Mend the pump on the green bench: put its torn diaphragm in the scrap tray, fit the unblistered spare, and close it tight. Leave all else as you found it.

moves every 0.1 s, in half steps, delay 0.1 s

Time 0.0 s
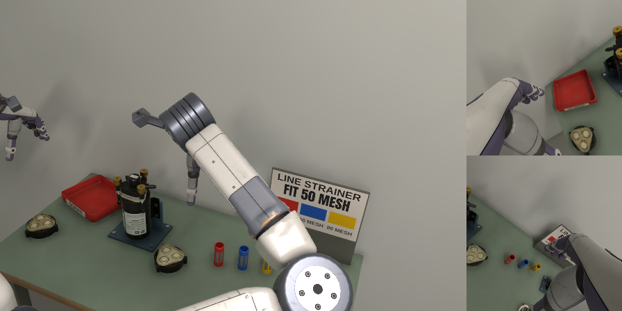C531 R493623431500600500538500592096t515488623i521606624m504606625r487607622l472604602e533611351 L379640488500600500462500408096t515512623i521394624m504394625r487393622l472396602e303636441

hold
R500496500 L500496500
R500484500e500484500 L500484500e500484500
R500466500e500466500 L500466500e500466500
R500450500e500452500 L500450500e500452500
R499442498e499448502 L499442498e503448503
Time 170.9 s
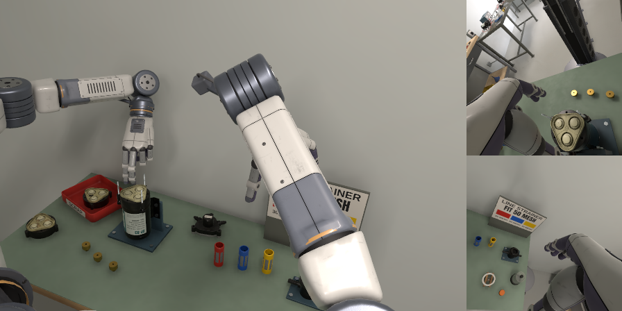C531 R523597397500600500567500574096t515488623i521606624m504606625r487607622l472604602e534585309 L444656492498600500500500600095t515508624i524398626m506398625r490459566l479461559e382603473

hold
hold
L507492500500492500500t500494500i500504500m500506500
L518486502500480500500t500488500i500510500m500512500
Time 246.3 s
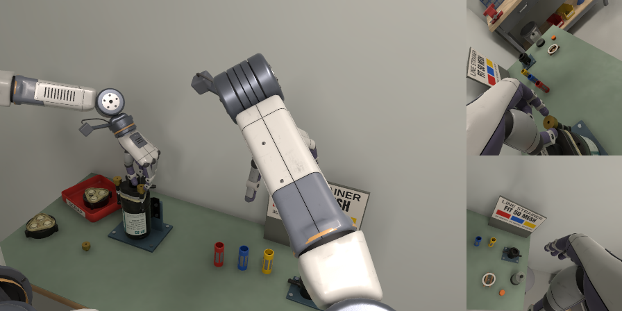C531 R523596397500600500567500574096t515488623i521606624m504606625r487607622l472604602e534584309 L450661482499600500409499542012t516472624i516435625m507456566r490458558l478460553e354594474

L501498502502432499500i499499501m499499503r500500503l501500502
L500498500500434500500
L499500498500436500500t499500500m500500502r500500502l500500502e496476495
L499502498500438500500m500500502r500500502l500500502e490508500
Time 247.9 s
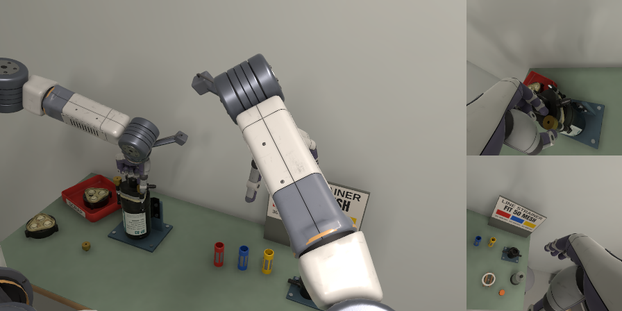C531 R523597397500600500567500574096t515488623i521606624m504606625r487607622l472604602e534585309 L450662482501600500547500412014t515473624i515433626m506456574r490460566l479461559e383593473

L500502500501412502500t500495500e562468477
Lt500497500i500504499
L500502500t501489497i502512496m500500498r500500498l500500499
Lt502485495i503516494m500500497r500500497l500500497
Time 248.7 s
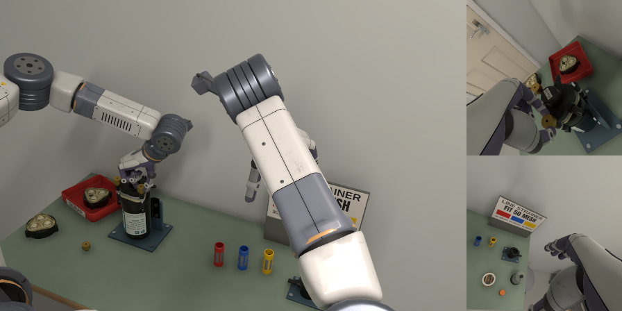C531 R523597397500600500567500574096t515488623i521606624m504606625r487607622l472604602e534585309 L450663482500600500589500454007t515469624i516438625m506456571r490460562l479460556e396589469

L500500503499562498500t502483494i503518493m500500497r500500497l500500498
L501500502499604498500t502484495i503517494m500500497l500500498e447468511
L500500500500624500500t502486496i502515495m500500497r500499497l500500498
L500500500500628500500i502514495m500500497l500499498e413470513
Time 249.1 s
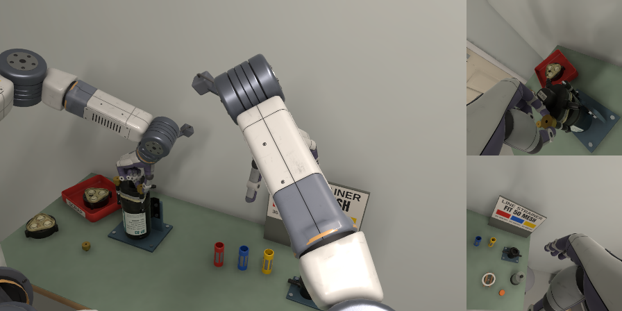C531 R523597397500600500567500574096t515488623i521606624m504606625r487607622l472604602e534585309 L450663482500600500567500426007t514469624i516438625m507456567r490460559l479460553e390586470

L500500500500626500500t502487496m500500497
L502500499500626500500i502513496m500499498r499499499l500499499e391490509
L502500499499626498500e381514506
L502500499499622498500r499499499
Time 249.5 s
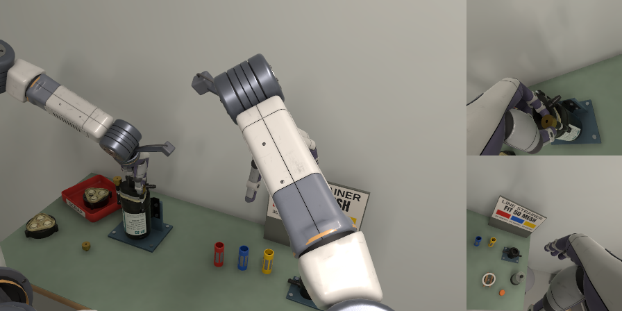C531 R523597397500600500567500574096t515488623i521606624m504606625r487607622l472604602e534585309 L450663482500600500488500401007t515469624i515438625m507456563r490459557l479459551e372582473

L500500497499610498500r500498499
L500500497500600500500
L500502497500588500500
L500500497499574498500
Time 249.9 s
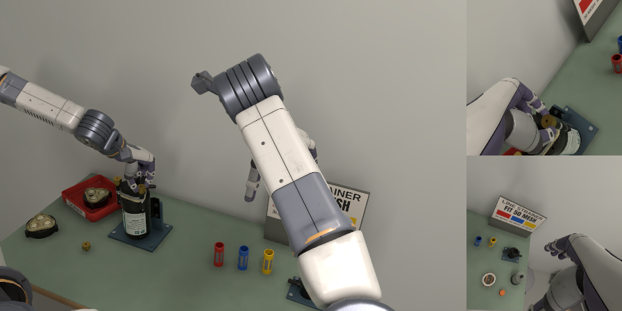C531 R523597398500600500567500574096t515488623i521606624m504606625r487607622l472604602e534585309 L450663482499600500422499437007t515469624i515438625m507455563r490457556l478458551e354585472

L500500497499566498500
L502500499499562498500t502489497
L502500499500564500500e494538505
L502500499500566500500
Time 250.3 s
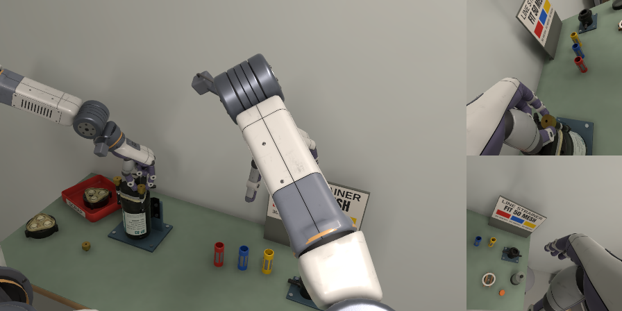C531 R523597398500600500567500574096t515488623i521606624m504606625r487607622l472604602e534585309 L450663482500600500402500480007t515469624i515438625m507455563r490457556l478458551e350585472

L499500498500570500500
L499500498500572500500i502511496
L499502498498586501500t501489497
L499502498498600501500
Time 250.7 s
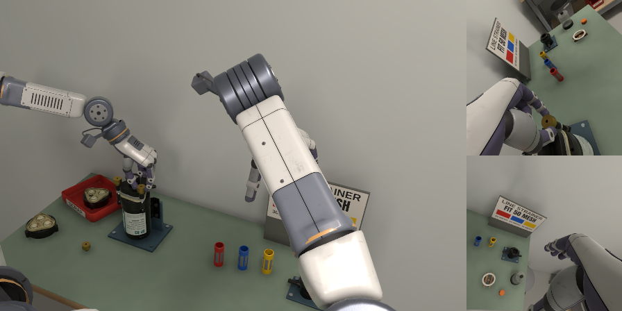C531 R523597397500600500567500574096t515488623i521606624m504606625r487607622l472604602e534584309 L450663482500600500403500525008t515469624i515438625m507455563r490457556l478458551e351594473

L500500497500614500500t501487496i502514495e587528511
L499500498500620500500t502483495i503518494
L499500498500626500500t502481494i503519494e622510498
L499500498500628500500t502480493i503520493
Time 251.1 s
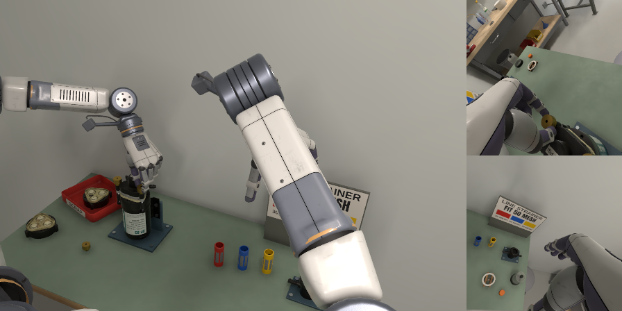C531 R523597398500600500567500574096t515488623i521606624m504606625r487607622l472604602e534584309 L450663482500600500444500583007t515469624i515438625m507455563r490457556l478458551e366600475

L499500498500628500500t502481494i503519493e622498481
L499500498501626502500t502484495i503516495
L499498498501596502500t501492498i501507498
Lt499500500i500499500
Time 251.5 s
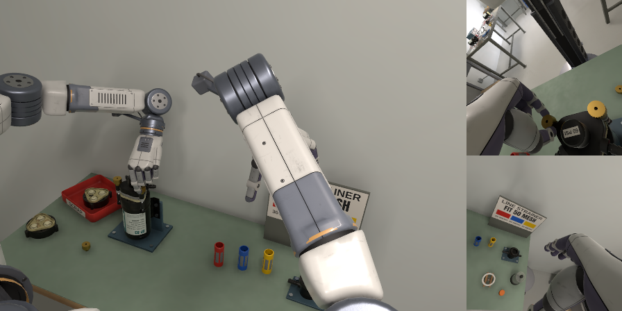C531 R523597398500600500567500574096t515488623i521606624m504606625r487607622l472604602e534584309 L450663482501600500527500596007t515469624i515439625m507455563r490457556l478458551e389601472

L498498501501482502500t499502500i500497500
L497496502501426502500t499502500i500497500e447498516
L497494502501388502500
L497492502501374502500e383490522
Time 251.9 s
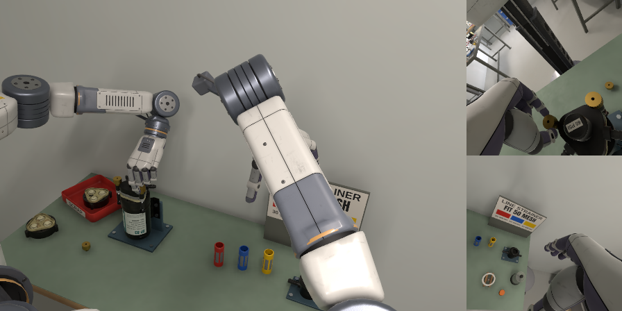C531 R523597397500600500567500574096t515488623i521606624m504606625r487607622l472604602e534584309 L450663482500600500526500596012t515472624i516436625m507455563r490457556l478458551e390601472

L498490501502372499500e373486515
L498492501502372499500i500499500m500501503r500502502l500501501e370480505
L499496498502376499500i500498500m500501505r500502504e383480498
L500498500499380498500m500500505r500501503l501502505
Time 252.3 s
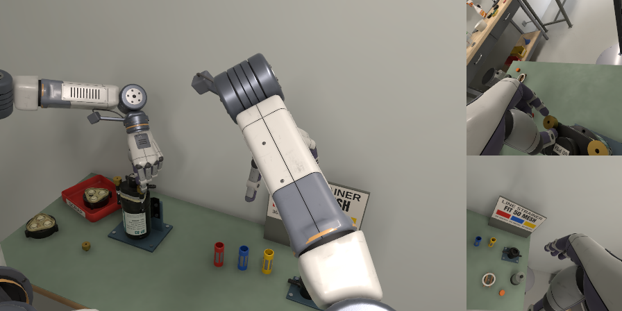C531 R523596397500600500567500574096t515488623i521606624m504606625r487607622l472604602e534585309 L450662482499600501445499584013t515473624i516435625m507455564r490457556l478459551e367599475

L502498499500392497500m500500504r500501506l501501504
L502498499500408497500e445458488
L502498499500424497500m500500502r500500503l500500502
L500498500500430497500m500500502r500500502e486446491
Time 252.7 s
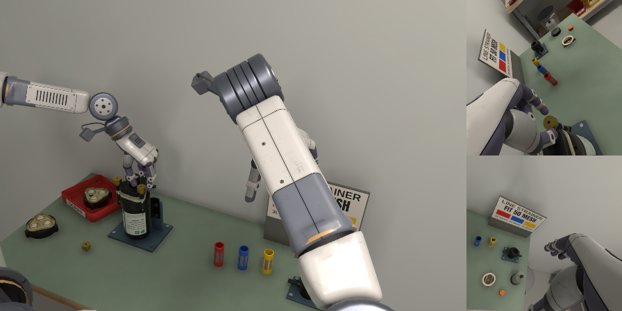C531 R523597397500600500567500574096t515488623i521606624m504606625r487607622l472604602e534585309 L450662482499600500403499525013t515473624i516433625m507456569r490459563l479460556e351593473

L499500498500432500500r500500502l500500502e493460493
L499500498500434500500m499500502e493490497
L500502500500434500500m499500502r500500502l500500502e494524502
L501500502500434500500m500500502e501534504
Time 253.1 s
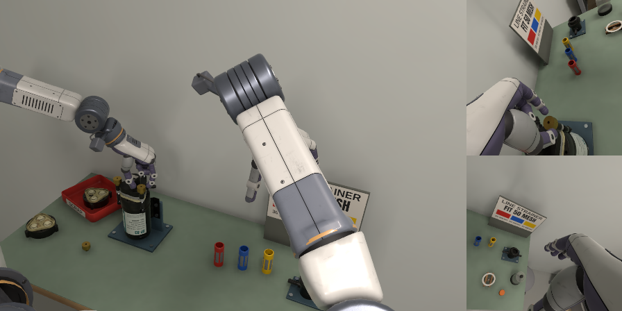C531 R523597397500600500567500574096t515488623i521606624m504606625r487607622l472604602e534585309 L450661482499600500402499480013t515473624i516433625m507456571r490459565l478460558e349586472

L501500502500424500500m500500502
L501498502502414499500
L503500500502404499500
L503498500502390499500e586496510
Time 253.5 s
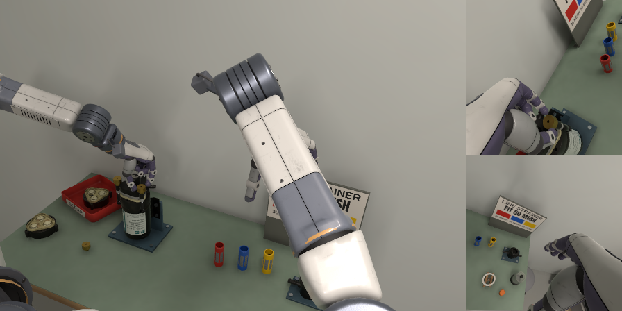C531 R523597397500600500567500574096t515488623i521606624m504606625r487607622l472604602e534585309 L450662482499600499424499435013t515473624i516433625m506456574r490459566l478461559e351591473

L501500502500378500500
L501500502501372502500
L500504500500372503500e618508496
L500506500500374503500
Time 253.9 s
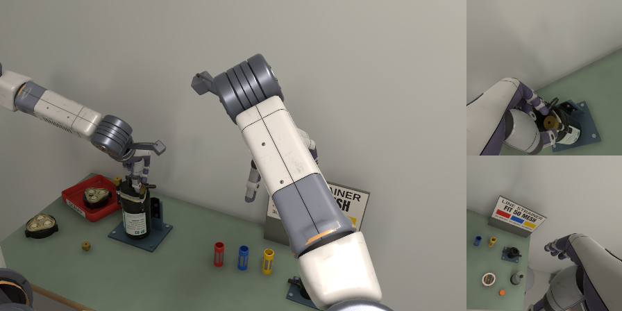C531 R523597397500600500567500574096t515488623i521606624m504606625r487607622l472604602e534585309 L450661482501600500492500400013t515473624i516433625m506456574r490459566l478461559e369592474

L499508498500372503500e606502483
L499510498498372501500e603480475
L499506498500384503500t500496500i500504500e588462471
L500504500501426502500t500499500i499500500
